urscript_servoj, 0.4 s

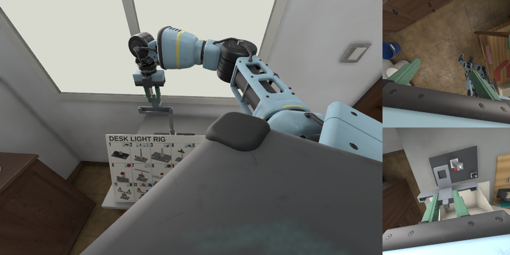R joints 113 45 -99 74 -81 93 79, 545 -349 1119, 0 0 -100, -77 -64 0, 29. L joints 7 116 12 105 117 -92 18, 347 478 1215, 0 0 -100, 0 -100 0, 110. Torso joints 510. Base. Head -49 43. Camera 78 -62 1440, 48 -55 -68, -75 -66 0
servoj([1.9712, 0.7886, -1.7324, 1.2925, -1.4163, 1.6257, 1.3712]) # right
rq_move(187) # right
servoj([0.1232, 2.0220, 0.2046, 1.8262, 2.0437, -1.5972, 0.3201]) # left
rq_move(0) # left
set_torso([0.510])
set_base([0.000, 0.000, 0.0000])
set_head([-0.8505, 0.7515])

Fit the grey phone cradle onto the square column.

servoj([1.9816, 0.8868, -1.7355, 1.4157, -1.4346, 1.6239, 1.3946]) # right
rq_move(255) # right
servoj([0.1225, 2.0214, 0.2043, 1.8253, 2.0433, -1.5971, 0.3191]) # left
set_base([0.000, 0.000, -0.0003])
set_head([-0.8494, 0.7512])
